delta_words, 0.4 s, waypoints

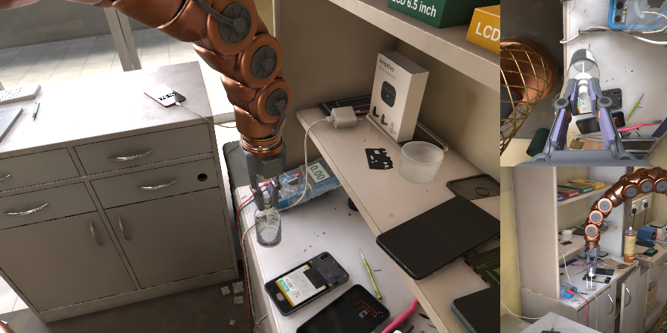R -4 459 484, 1 100 0, 95 -1 33, 15. Camera 1266, -5 61 79, 100 8 0

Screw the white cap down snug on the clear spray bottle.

R left 1 down 1 near 1 cw 13 open 11
